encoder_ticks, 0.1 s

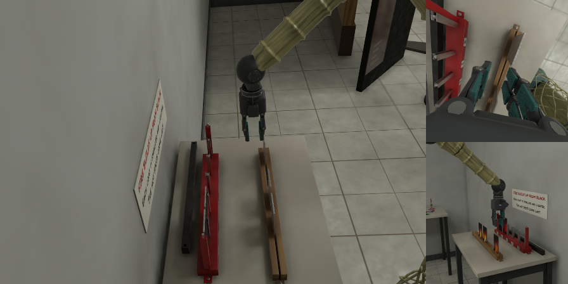R joints 140 16 18 98 -31 -52 102, 767 -201 195, -4 0 -100, -97 -24 4, 34. Torso joints 625. Base. Camera 578 829 1009, 24 -74 -63, -96 -25 -7
3637,2234,2258,3166,1697,1461,3206,34,625,0,0,2048

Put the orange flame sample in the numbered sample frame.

3646,2265,2230,3188,1678,1467,3187,33,624,0,0,2048
